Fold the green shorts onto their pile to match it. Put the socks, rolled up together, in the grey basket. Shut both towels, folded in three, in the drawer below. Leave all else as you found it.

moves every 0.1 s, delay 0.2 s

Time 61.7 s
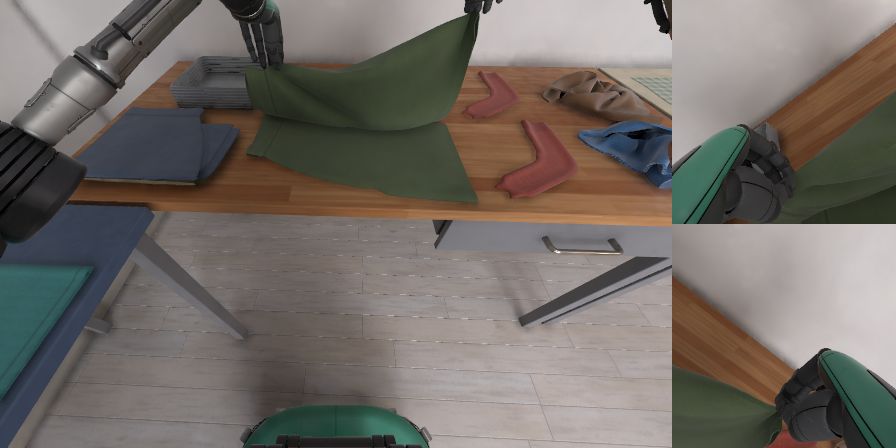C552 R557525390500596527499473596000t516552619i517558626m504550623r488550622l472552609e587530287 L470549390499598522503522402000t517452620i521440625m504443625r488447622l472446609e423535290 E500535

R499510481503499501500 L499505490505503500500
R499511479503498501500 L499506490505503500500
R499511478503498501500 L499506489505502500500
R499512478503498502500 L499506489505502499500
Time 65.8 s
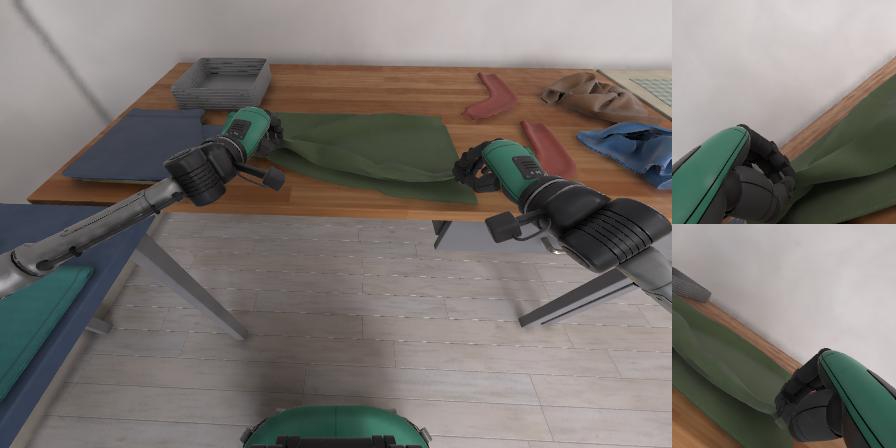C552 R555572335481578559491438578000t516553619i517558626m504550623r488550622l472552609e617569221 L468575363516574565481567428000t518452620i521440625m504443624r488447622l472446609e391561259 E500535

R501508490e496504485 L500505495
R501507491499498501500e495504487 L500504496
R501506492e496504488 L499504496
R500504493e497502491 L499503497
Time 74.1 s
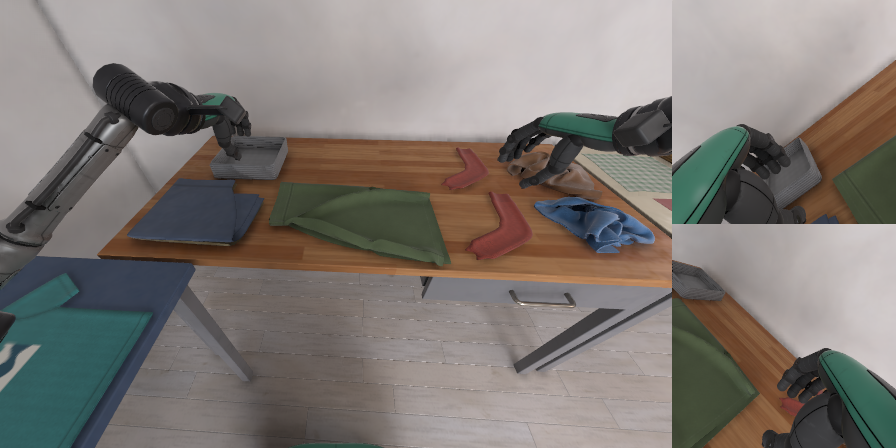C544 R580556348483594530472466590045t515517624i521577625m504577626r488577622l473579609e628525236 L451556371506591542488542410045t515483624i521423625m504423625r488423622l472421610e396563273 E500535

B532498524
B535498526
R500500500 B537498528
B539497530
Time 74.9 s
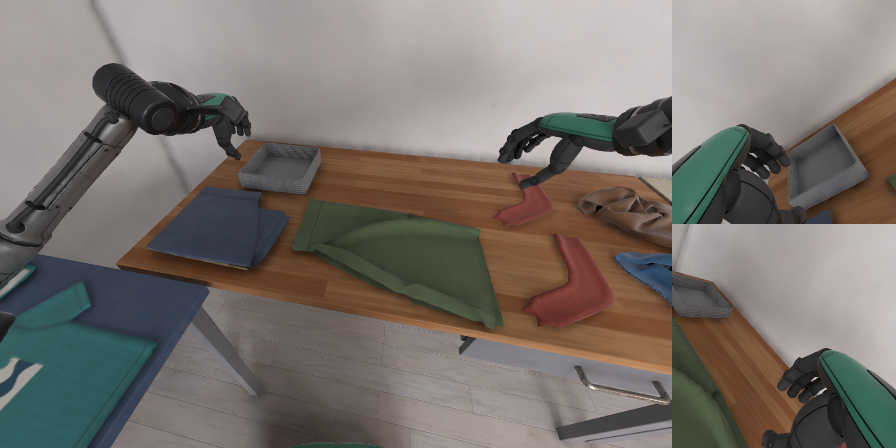C544 R580556348483594530472466590045t515517624i521577625m504577626r488577622l473579609e627525238 L451556371506591542488542410045t515483624i521423625m504423625r488423622l472421610e396563273 E500535

B541498530
B539497529
B536497527
B533498525
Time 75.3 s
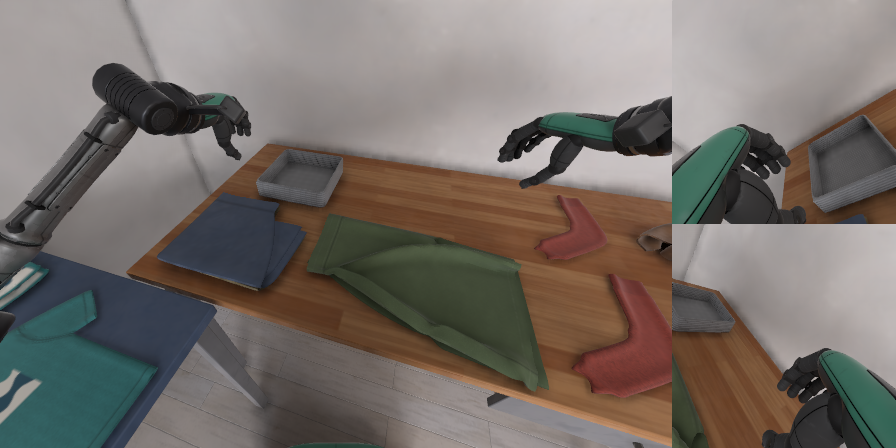C544 R580556348483594530472466590045t515517624i521577625m504577626r488577622l473579609e628525234 L451556370506591542488542410045t515483624i521423625m504423625r488423622l472421610e396563271 E500535

B531498522
B527498520
B523498517
B518499514
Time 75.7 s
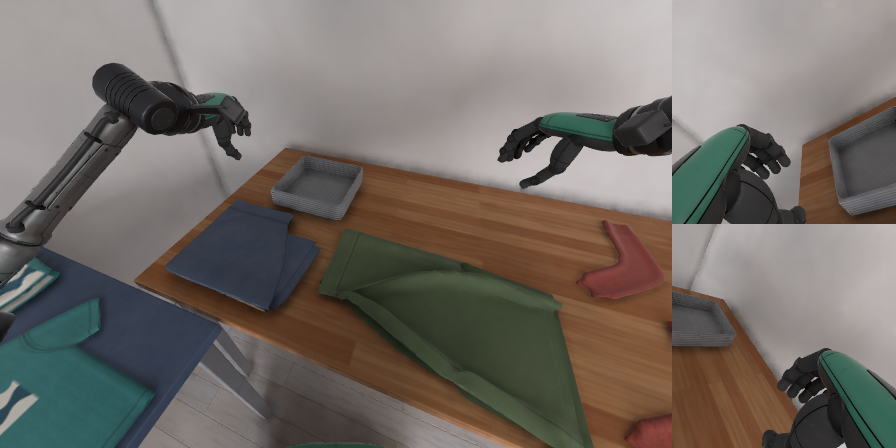C544 R580556348483594530472466590045t515517624i521577625m504577626r488577622l473579609e627525234 L451556370506591542488542410045t515483624i521423625m504423625r488423622l472421610e396563272 E500535

L500498498 B514499510
B509499507
hold
hold
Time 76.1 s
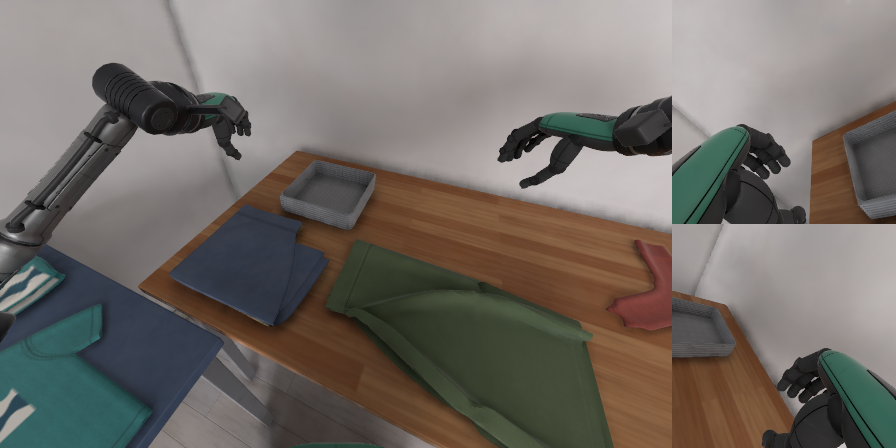C544 R580556348483594530472466590045t515517624i521577625m504577626r488577622l473579609e627525233 L451556370506591541488542410045t515483624i521423625m504423625r488423622l472421610e396563271 E500535

hold
hold
hold
hold
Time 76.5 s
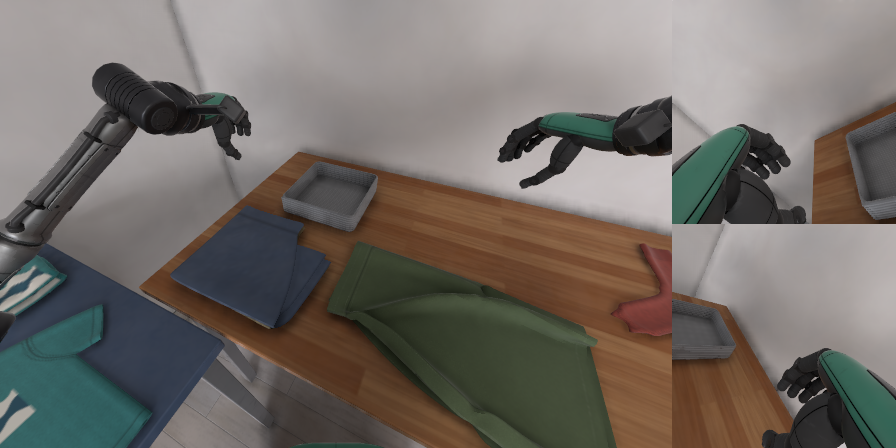C544 R580556348483594530472466590045t515517624i521577625m504577626r488577622l473579609e628525234 L451556371506591542488542410045t515483624i521423625m504423625r488423622l472421610e396563272 E500535

hold
hold
E501501
E505515
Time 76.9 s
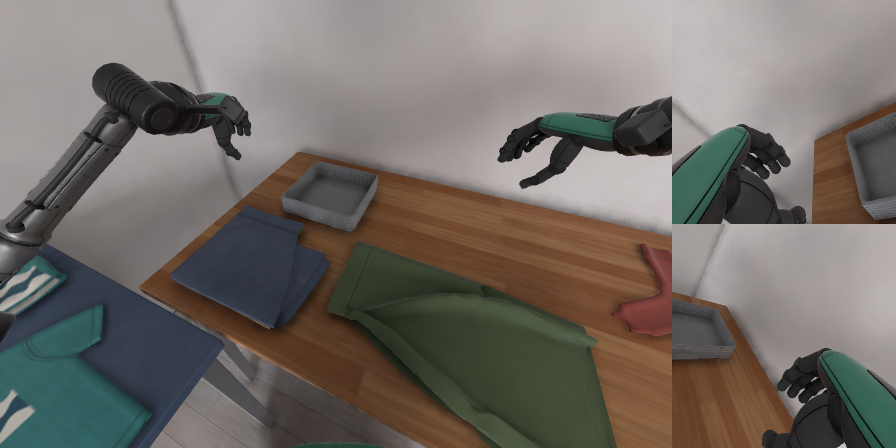C544 R580556348483594530472466590045t515517624i521577625m504577626r488577622l473579609e628525234 L451556370506591542488542410045t515483624i521423625m504423625r488423622l472421610e396563271 E500535

E514539
E521560
E522563
E516545
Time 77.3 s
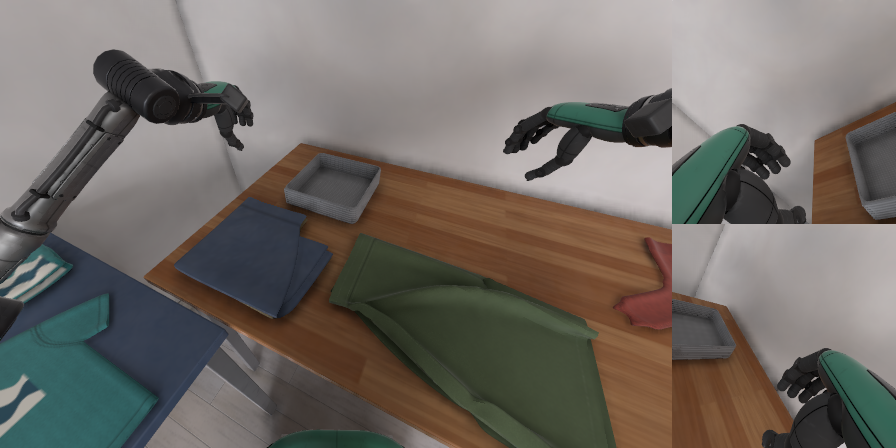C549 R584554346484594530474466591045t515517624i521577625m504577626r488577622l473579609e628523231 L455554373507591541485542410045t515483624i521423625m504423625r488423622l472421610e398561276 E502540

hold
hold
hold
hold
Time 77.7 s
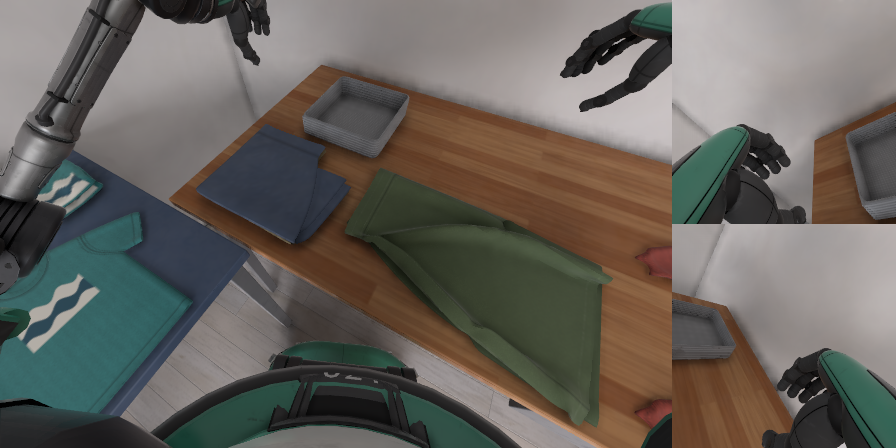C559 R591551344486594531480466592045t515517624i521577625m504577626r488577622l473579609e628520226 L465551379510591541480542412045t515483624i521423625m504423625r488423622l472421610e401558285 E505551

hold
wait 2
R500500499500500501500
R500502499499501503500
R500504498498503505500
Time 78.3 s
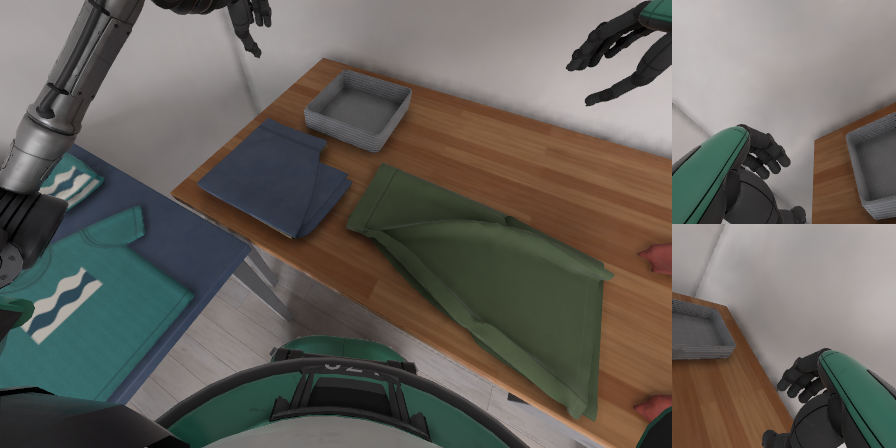C560 R592551343486594531481466592045t515517624i521577625m504577626r488577622l473579609e628520225 L465551379510591541479542412045t515483624i521423625m504423625r488423622l472421610e401558286 E506552

R499507497496505508500
R497509496495506511500
R495512496494506514500
R491514496493506516500e499518499
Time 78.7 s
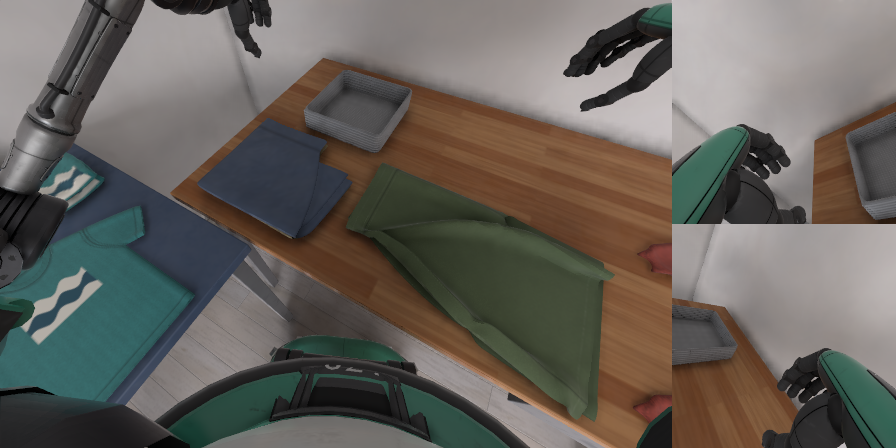C560 R591553342479593528489469594045t515517624i521577625m504577626r488577622l473579609e628523225 L465551379510591541479542412045t515483624i521423625m504423625r488423622l472421610e401558286 E506552

R486515497491507518500e500522503 Le500502500
R479516498490507520500
R471514499489506522500e497528510
R463517499486505523500e495530515
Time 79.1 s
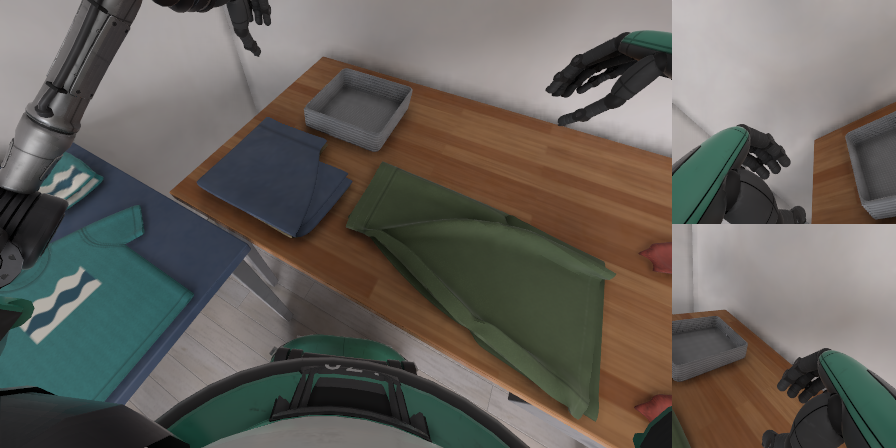C560 R585559341458588521505479598045t515517624i521577625m504577626r488577622l473579609e628531225 L465550379510591541479542412045t515483624i521423625m504423625r488423622l472421610e401558286 E506552

R454512500485503523500e493530521
R445510500484501522500e491528526
R436507500482500521500e488525532
R428502498481498519500e485521538
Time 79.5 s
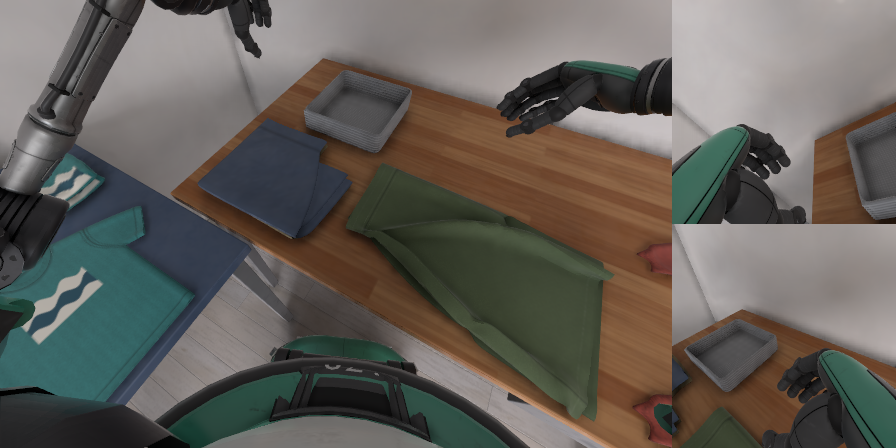C560 R564565340429570505513507599045t515517624i521577625m504577626r488577622l473579609e625547235 L465551379510591541479542412045t515483624i521423625m504423625r488423622l472421610e401558286 E506552

R422499493480495516500e482516543
R419497487479494511500e479510546
R418495481479493506500e476502549
R419495475479492501500e473494550
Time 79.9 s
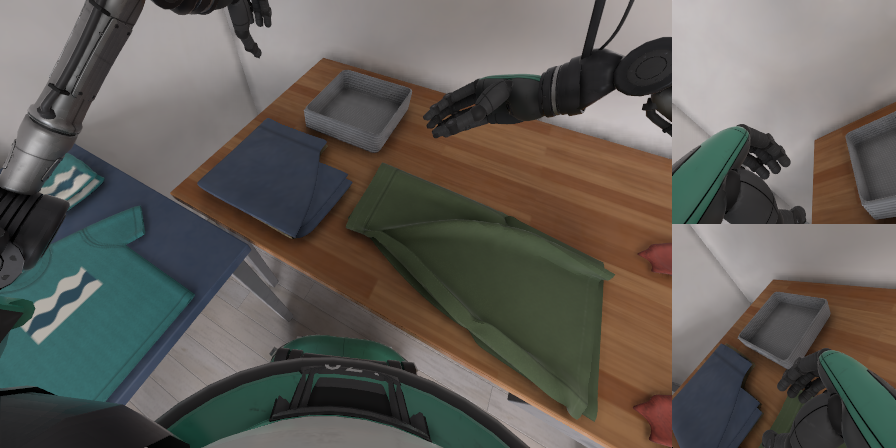C560 R535565337416551484504535594045t515517624i521577625m504577626r488577622l473579609e620553248 L465551379510591541479542412045t515483624i521423625m504423625r488423622l472421610e401558286 E506552

R424498469480493495500e470487551
R431501465482494489500e468479548
R441507462485495484500e466472545
R452512462489497480500e465465540
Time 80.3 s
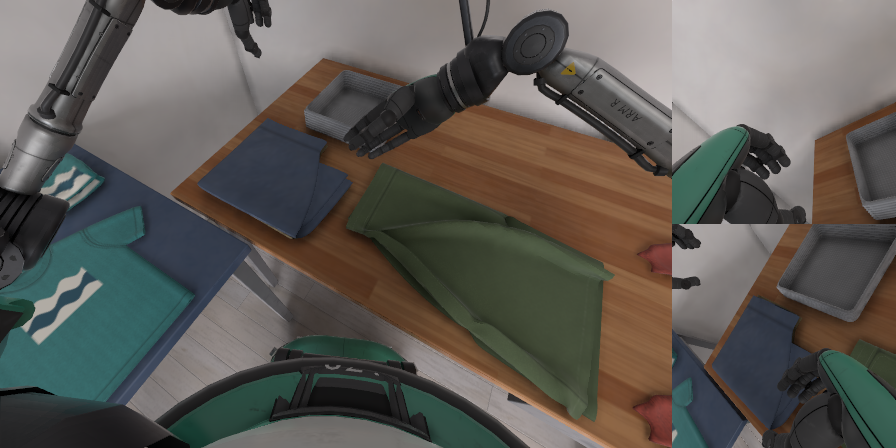C560 R498564322421546458497564577045t515517624i521577625m504577626r488577622l473579609e605549274 L465551379510591541479542412045t515483624i521423625m504423625r488423622l472421610e401558286 E506552

R465519464492500476500e464462535
R478521469496503473500e463458529
R490524475499506472500e464456522
R502525482503508472500e463457516
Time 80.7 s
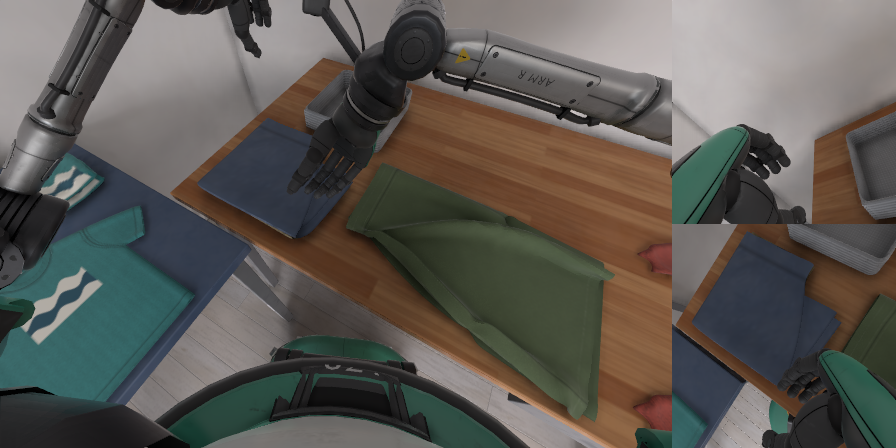C560 R484571308438561451516571568045t515517624i521577625m504577626r488577622l473579609e593537286 L465551379510591541479542412045t515483624i521423625m504423625r488423622l472421610e401558286 E506552

R511523490507509472500e464458511
R519520498510510473500e464459506
R524516505512511474500e468459501
R527510509514511477500e470463498
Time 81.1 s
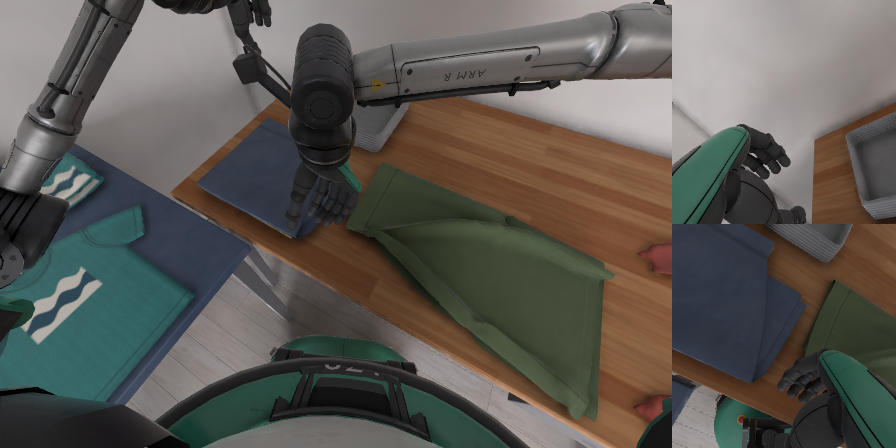C560 R487582302462585462551553568045t515517624i521577625m504577626r488577622l473579609e578519293 L465551379510591541479542412045t515483624i521423625m504423625r488423622l472421610e401558286 E506552

R528506511514510479500e473469496
R527503513514509482500e476475495
R525498514514508485500e479479494
R522496512512507487500e482482494
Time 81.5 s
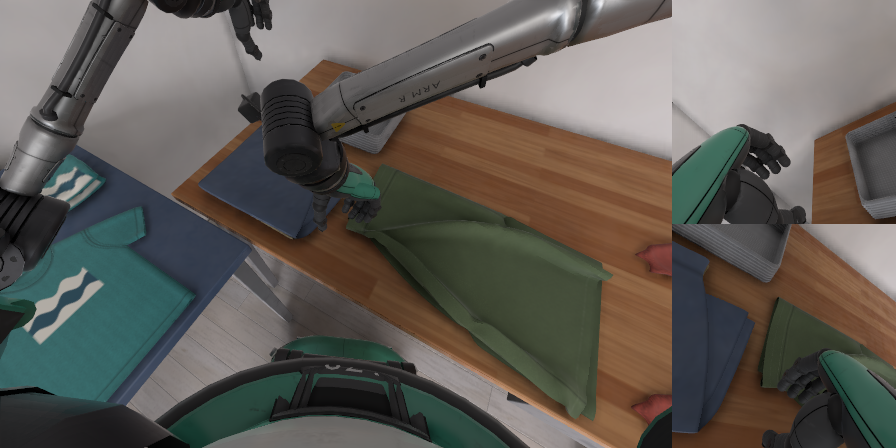C560 R499588307488598485574519565045t515517624i521577625m504577626r488577622l473579609e566504293 L465551379510591541479542412045t515483624i521423625m504423625r488423622l472421610e402558286 E506552

R518495510510506490500e486484494
R513495508507505493500e489488495
R508498504504503496500
R504499502502501498500
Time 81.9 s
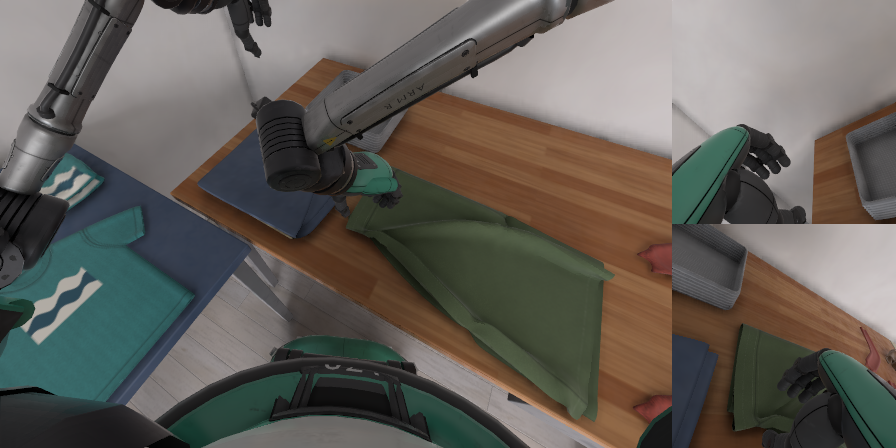C560 R509586313505600503582494557045t515517624i521577625m504577626r488577622l473579609e557495290 L465551379510591541479542412045t515483624i521423625m504423625r488423622l472421610e401558286 E506552

hold
hold
hold
R499500499t500499500l500501500 L504501499500502500500
R499501500t500498500i500501500m500501500r500501500l500502500 L508503498499505501500
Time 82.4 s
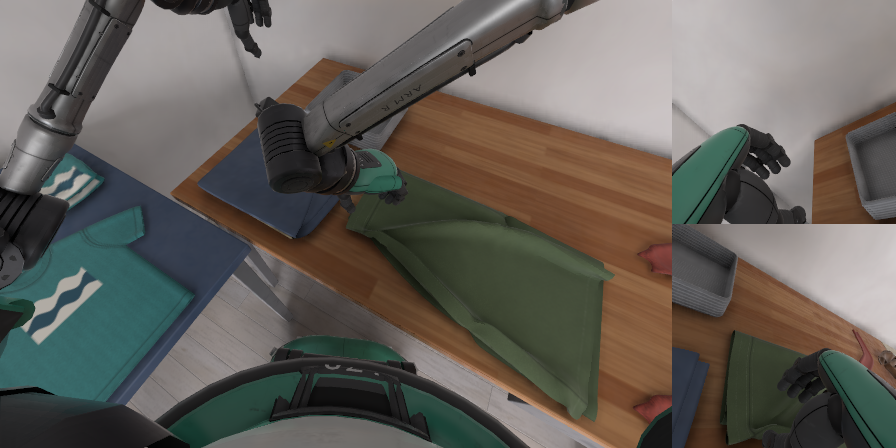C560 R511586314507600505582491557045t515517624i521577625m504577626r488577622l473579609e557494290 L465551379510591541479542412045t515483624i521423625m504423625r488423622l472421610e401558286 E506552

R500502500 L513505496499509501500
R500503500t500498500i500502500m500502500r500502500l500502500 L517506495498512501500t500501500i500499500m500499500r500499499l500499500
R500503499i500502500r500502500 L520508494498514502500
R500503500t500498500i500502500m500502500r500502500l500502500 L523509494498516502500r500499500
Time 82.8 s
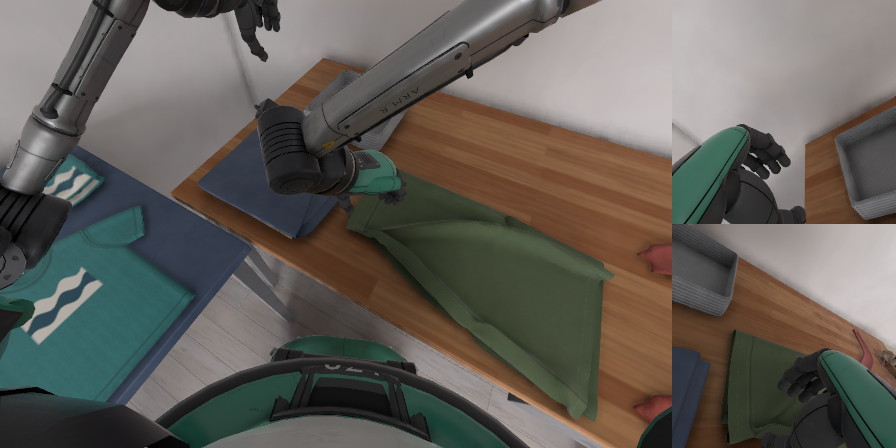C560 R510587314507600505582491557048t515515624i521578625m504578626r488578622l473581609e556495290 L470553377513592538468540414046t515483624i521423625m504423625r488422622l472421610e402558286 E506552

R499504500t500498500i500502500m500502500r500502500l500502500 L524511493498517502500t500501500
R499504500t500498500i500502500m500502500r500502500 L523511493497517502500i500499500r500499500l500499500
R500504500t500498500i500503500m500502500r500503500l500502500 L523512492497517502500
R500504500t500498500m500502500 L523512492498517502500t500501500i500499500m500499500
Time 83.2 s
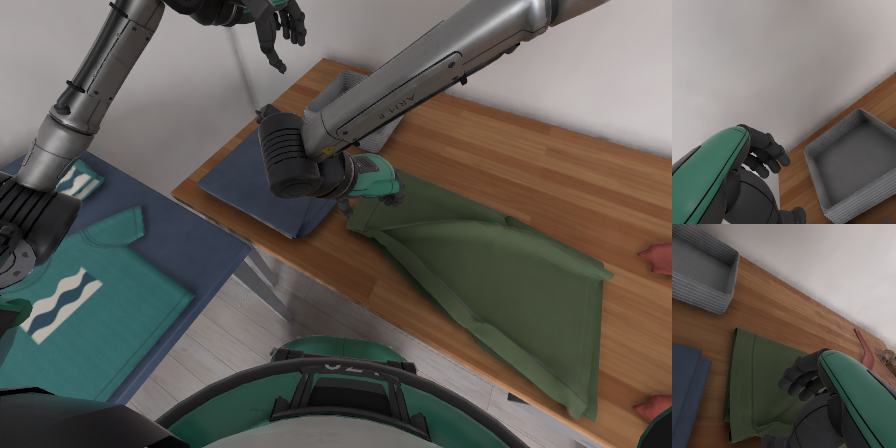C560 R510588314507600505582491557052t515513625i521580625m504581626r488581622l472583609e555496290 L480558374518593531447536423047t515484624i521422625m504422625r488421622l472420610e405559288 E506552

R500504500t500497500i500502500m500502500r500502500l500502500 L522512492498517502500
R499504500i500502500m500502500r500502500l500502500e502509504 L522513492497516502500t500501500i500499500m500499500r500499500l500499500
R499504500t500497500i500502500m500503500r500502500l500502500 L522514492497516502500
R500505500i500502500r500502500l500502500 L522514492497517502500t500501500i500499500m500499500l500499500
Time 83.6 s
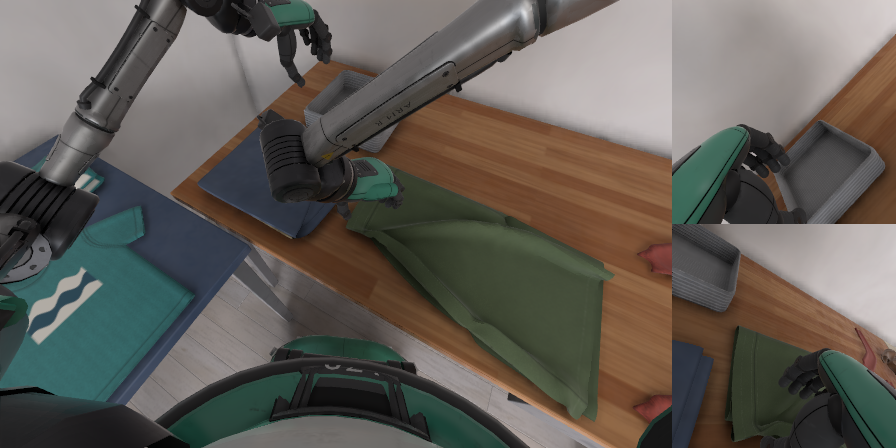C560 R510590314507600505582491557058t515510625i521583625m504583626r488584622l472586609e555498291 L490563371522595522428531438049t515485624i521421625m504421625r488421621l472419610e409559291 E506552

R500504500t500498500i500503500m500503500r500502500l500502500 L521514491498517502500
R500504500t500498500r500503500l500502500 L520515491498517502500t500501500i500499500m500499500r500499500l500499500
R499504500t500498500i500502500m500502500 L520515490497516502500
R499505500 L520515490498516502500
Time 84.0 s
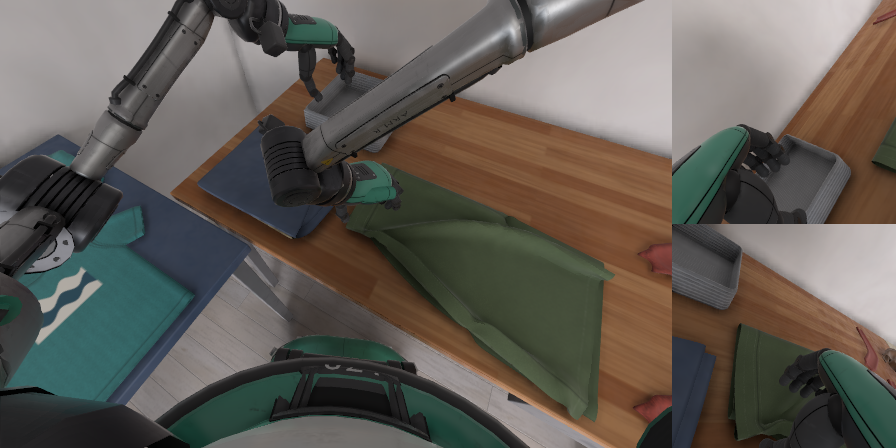C560 R510592314507600505582491557063t514508625i521586625m504586626r488586622l472589609e555499292 L499570367523596513414526457051t515486624i521420625m504420625r488420621l472418610e415560294 E506552

R500505500i500501500 L519516489499517502500
R500505500e501508503 L519517490499517503500
R500505499e505513505 L519517490500516503500
R500505500501499499500e502511504 L519518489500516503500
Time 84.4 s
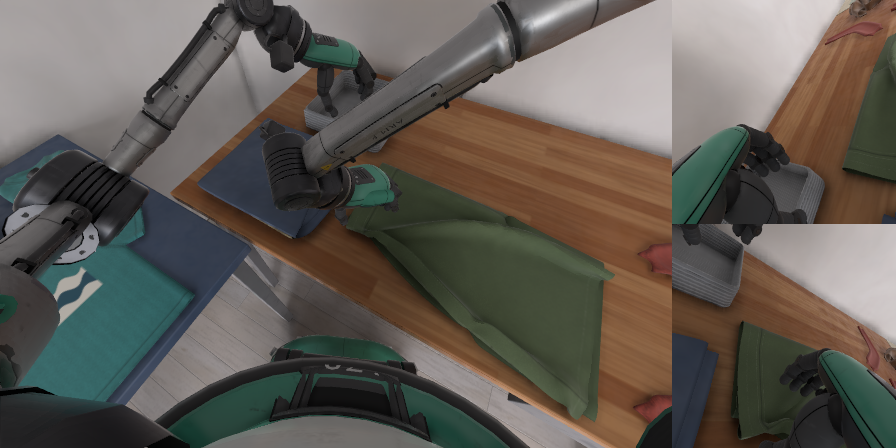C560 R509594314507600505582491557065t514507625i521587625m504587625r488588622l472589609e554500292 L507576363522597506406523476051t515486624i521420625m504420625r488419621l472417610e421561296 E506552

R500505500e500507502 L519518489500517503500e518498507
R499506500 L518521489500517503500e520498507
R499504501 L518517490501517503500
R500506499 L518522488500517503500
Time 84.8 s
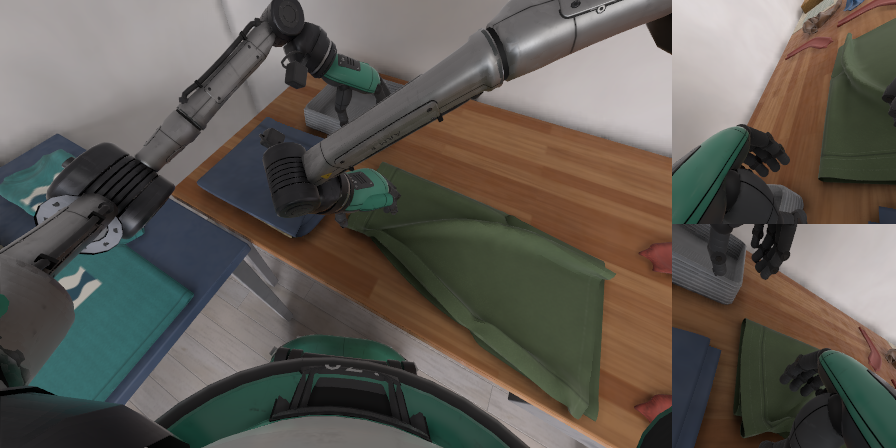C560 R509596314508600506581490557065t514507625i521587625m504587625r488588622l472589609e555505294 L516584357518598501402518503051t515486624i521420625m504420625r488419621l472417610e431560299 E506552

R500506499 L518521489500516503500
R499505500 L517521490500516503500
R499504500 L515519490500515503500
R500504500 L513517491500513503500
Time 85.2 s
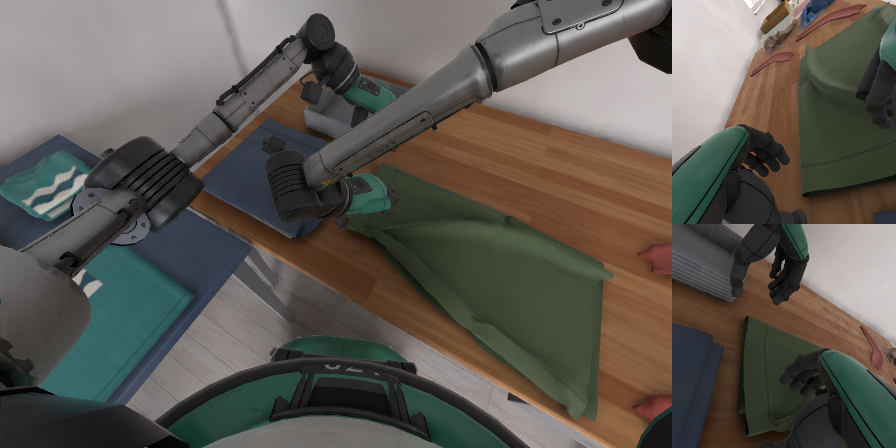C560 R509599314508600506581490557065t514507625i521587625m504587625r488588622l472589609e554506295 L522593353514599498404514524051t515486624i521420625m504420625r488419621l472417610e439560301 E506552

R500503500 L509513493501509502500
R500502500 L506509495501506501500
L503504497500503501500
R499500499500500499500
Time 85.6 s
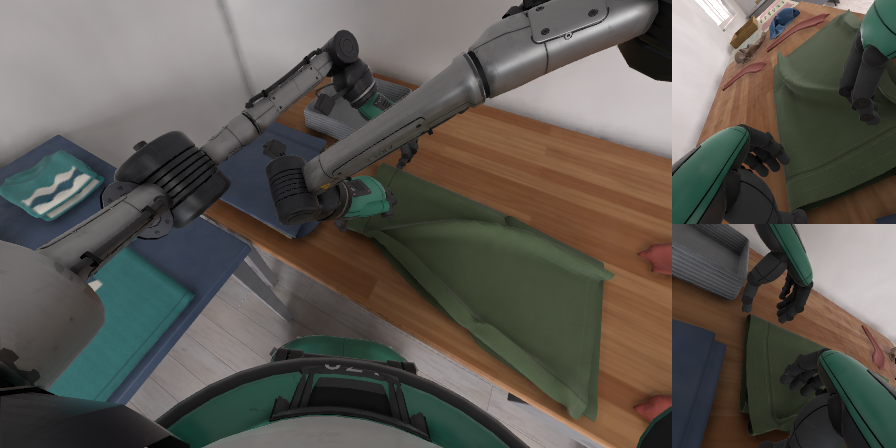C560 R509601314508600506581490557065t514507625i521587625m504587625r488588622l472589609e554508295 L527600350510599496410511541051t515486624i521420625m504420625r488419621l472417610e449559301 E506552

hold
R500500500
hold
L500500500
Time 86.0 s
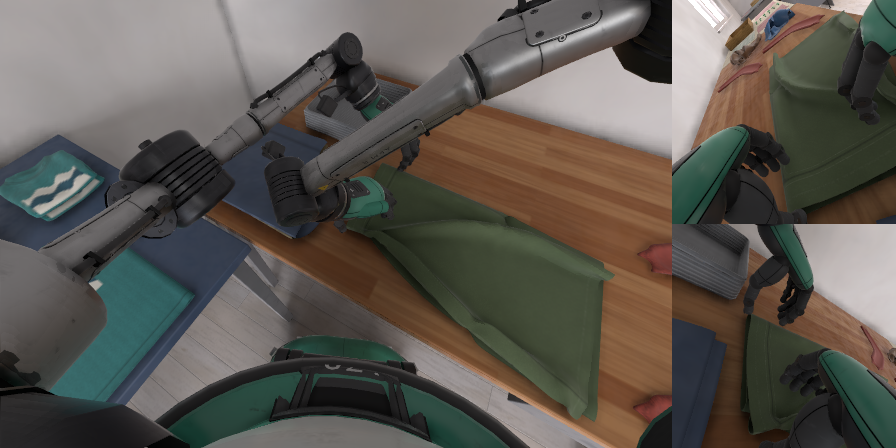C560 R509601314509599506581489557065t514507625i521587625m504587625r488588622l472589609e553508295 L527600349509599496410510542051t515486624i521420625m504420625r488419621l472417610e450558302 E506552

R501501500t501499500l500501500 L500501500
R501503500 L500503500
R503505501500501501500i500501500m500501500r500501500 L501506500t500501500i500499500m500499500l501499500
R504508502t500499500e505508502 L501508500500501500500
R505510503t500498500i500502500m500502500r500502500l500502499e508512503 L501510499r500499500
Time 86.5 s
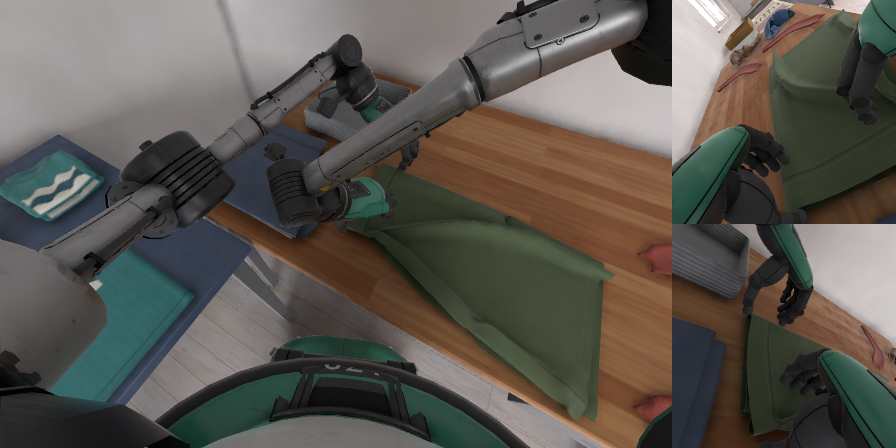C560 R510602315508599506582490557066t515506625i521587625m504587625r488588622l472589609e554508295 L528602350509599496410510542052t515486624i521420625m504420625r488419621l472417610e451559301 E506552

R505510503500500501500i500501500e509513503 L501511499
R505509502i500501500e507510502 L500510500
R504507501e504506501 L500507500
R502503501e503504501
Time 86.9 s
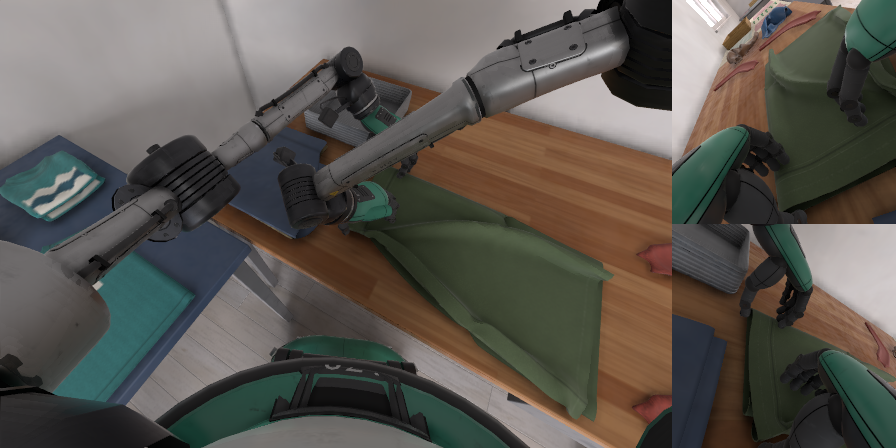C560 R511606316507600505582491557069t515505625i521589625m504589625r487590622l473588610e557514296 L528607349509599495410510543053t515487624i521419625m504419625r488418621l473416610e452560301 E506552

Re502503501 L500501499
hold
hold
hold
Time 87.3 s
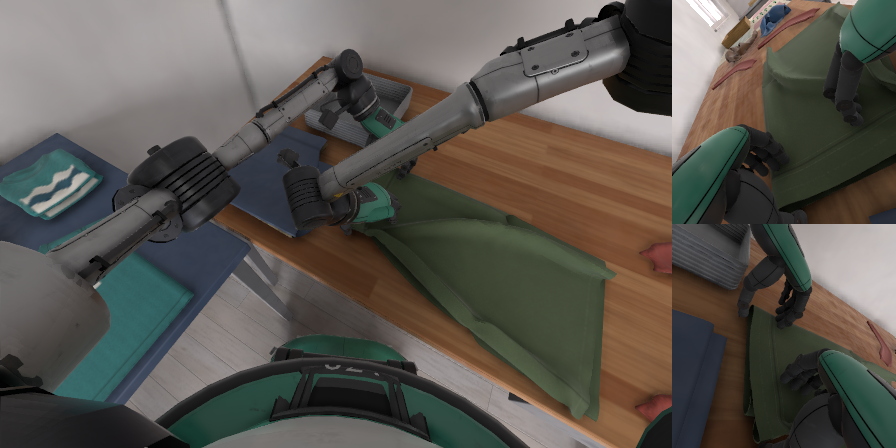C560 R512607316507600505582491557070t515504625i521589625m504589625r487590622l473588610e557514296 L528607349509599495410510543053t515487624i521419625m504419625r488418621l473416610e452560300 E506552

R500500500
R500501500 L501501500
R500502500 L501503500
R500502500 L500503500
R500502500 L500503499
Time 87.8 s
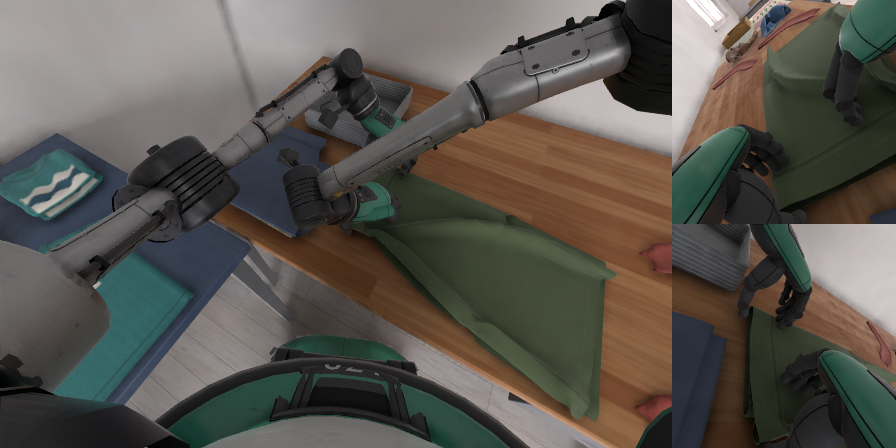C560 R512607316507600505582491557070t515504625i521589625m504589625r487590622l473588610e557514296 L528607349509599495410510543053t515487624i521419625m504419625r488418621l473416610e452560300 E506552

R500503500 L500503499
R501503500 L501503499
R501503500 L501503500
L500503500
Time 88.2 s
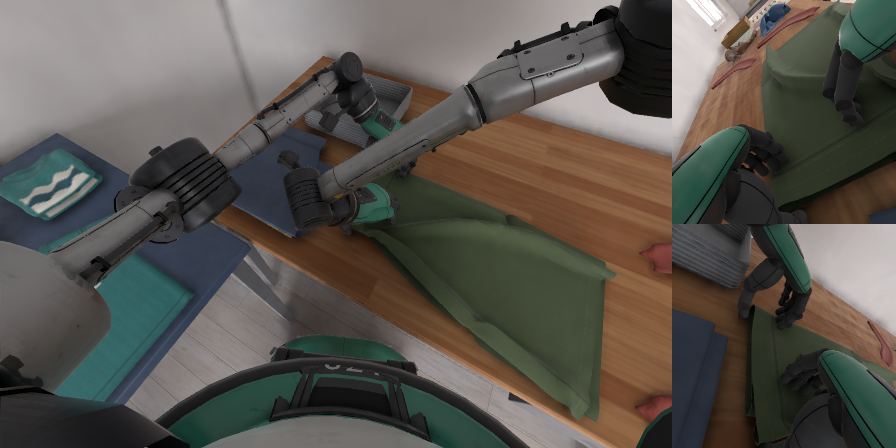C560 R512608316507600505582491557070t515504625i521589625m504589625r487590622l473588610e557515297 L528608349509599495410510543053t515487624i521419625m504419625r488418621l473416610e452560300 E506552

R500503499 L500504500
hold
Lt500501500
hold
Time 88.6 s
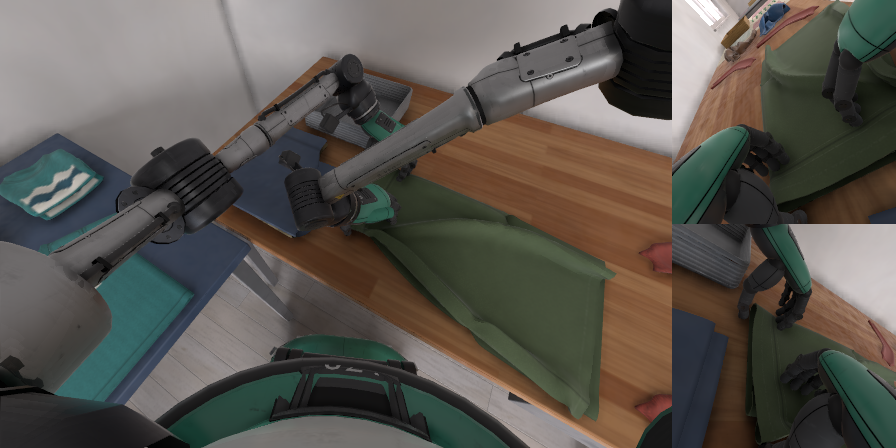C560 R512608316507600506582491556070t515504625i521589625m504589625r487590622l473588610e557515297 L528609349509599496410510543053t515487624i521419625m504419625r488418621l473416610e453560301 E506552

Rt499500500 Lm500499500
R500502500 L499503500
hold
Lt501500500
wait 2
